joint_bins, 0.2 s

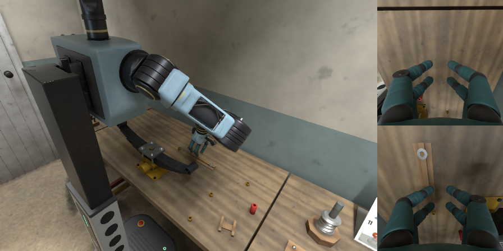R joints 38 44 -75 100 -124 67 54, 386 -146 96, -1 15 -99, -100 0 1, 22, tips 18 -19 131, 19 19 131, -19 19 131, -19 -19 131. L joints 84 83 -120 104 -101 55 24, 364 427 160, 0 0 -100, 100 -1 0, 27, tips 18 22 131, 19 -22 131, -19 -22 131, -19 22 131. Torso joints 890. Base. Camera -245 -627 740, 64 56 -52, 66 -75 2

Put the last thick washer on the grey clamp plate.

128 125 130 101 138 117 103 50 128 128 128 128 128 128 128 128 128 128 128 128 128 128 128 128 128 128 128 62 128 128 128 128 128 128 128 128 128 128 128 128 128 128 128 128
